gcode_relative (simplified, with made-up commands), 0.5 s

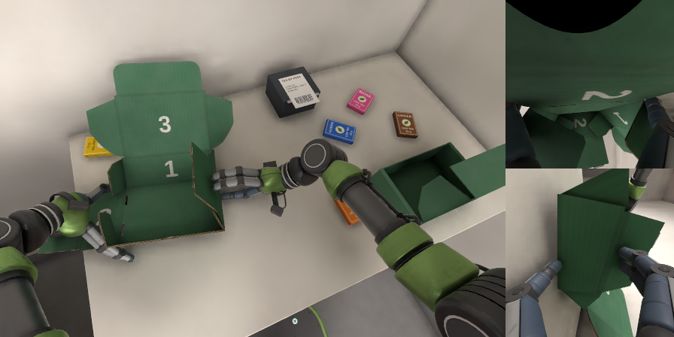R 493 46 64, 13 98 -15, -5 15 99, 84, tips 0 -51 146, 12 50 147, -12 50 146. L 499 272 16, -1 -67 -74, 100 2 -4, 126, tips 0 89 136, 12 -87 138, -12 -98 132. Base. Camera 245 84 636, 44 -19 -88, -28 -96 6

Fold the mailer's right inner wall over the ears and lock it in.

T1 G91 G1 X-19.0 Y-19.8 Z8.2 A-1.0 B0.2 C-7.6 S57.7
T1 M100 (thumb) 0.0 3.7 0.5
T1 M100 (index) 0.0 -13.2 -0.6
T1 M100 (middle) 0.0 -21.4 0.0
T2 M100 (thumb) 0.0 20.7 -13.0
T2 M100 (index) 0.0 -20.4 -12.7
T2 M100 (middle) 0.0 -6.7 -5.1
